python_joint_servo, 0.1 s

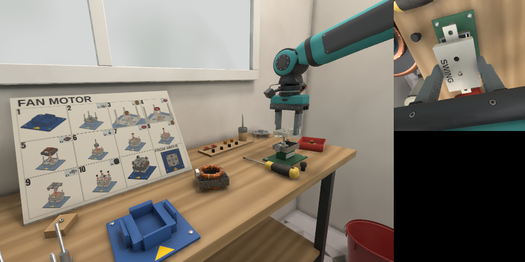R joints -7 -13 118 0 75 87, 508 53 109, 0 -1 -100, 98 18 0, 53. Camera 72 581 262, 90 -38 -22, -40 -91 -5
arm.servo_j([-0.121, -0.232, 2.060, -0.006, 1.313, 1.511])
arm.gripper.move(0.053)

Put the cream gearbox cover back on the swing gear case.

arm.servo_j([-0.119, -0.228, 2.086, -0.001, 1.281, 1.508])
arm.gripper.move(0.043)
